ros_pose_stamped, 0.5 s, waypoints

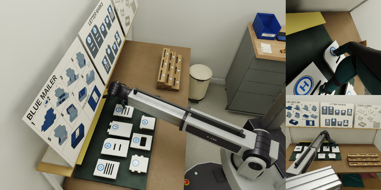R 591 -556 51, -27 12 -96, -19 -98 -7, 93, tips 15 -10 122, 23 104 119, 6 105 123, -8 32 78, -18 32 70. Base. Camera 676 371 1139, -14 -65 -75, -98 19 3
pose: {position: {x: 0.5912, y: -0.5556, z: 0.0508}, orientation: {x: -0.985, y: 0.088, z: 0.141, w: 0.047}}
gripper: {position: 0.0931}
thumb: {thumb_x: 0.0146, thumb_y: -0.0103, thumb_z: 0.1224}
index: {index_x: 0.0233, index_y: 0.1043, index_z: 0.1188}
middle: {middle_x: 0.0061, middle_y: 0.1054, middle_z: 0.1227}
ring: {ring_x: -0.0084, ring_y: 0.0316, ring_z: 0.0785}
little: {little_x: -0.0181, little_y: 0.0321, little_z: 0.0705}
base: {forward: 0.0000, left: 0.0000, turn_left: 0.000}

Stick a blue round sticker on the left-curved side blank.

pose: {position: {x: 0.5855, y: -0.5550, z: 0.0532}, orientation: {x: -0.994, y: 0.082, z: 0.033, w: 0.064}}
thumb: {thumb_x: 0.0153, thumb_y: -0.0100, thumb_z: 0.1225}
index: {index_x: 0.0242, index_y: 0.1038, index_z: 0.1194}
middle: {middle_x: 0.0061, middle_y: 0.1052, middle_z: 0.1232}
ring: {ring_x: -0.0092, ring_y: 0.0313, ring_z: 0.0774}
little: {little_x: -0.0179, little_y: 0.0323, little_z: 0.0710}
base: {forward: 0.0003, left: -0.0004, turn_left: 0.000}
